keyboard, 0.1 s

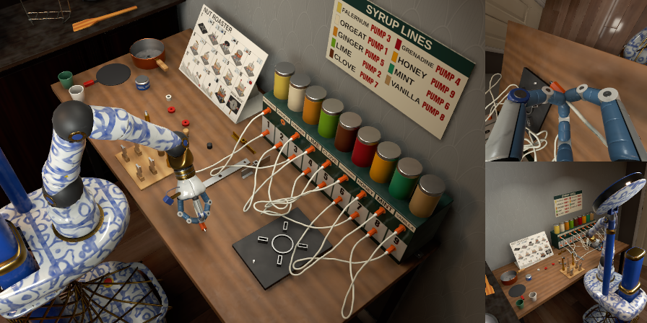R -130 1214 803, 25 82 -52, -36 58 73, 3, tips 0 -9 129, 9 1 133, -10 2 133. Base. Camera 1324, 0 76 65, 100 0 0

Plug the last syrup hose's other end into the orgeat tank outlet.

> d6 r15 w11 q4 x3 thumb 0 1 -1 middle 1 -1 -1
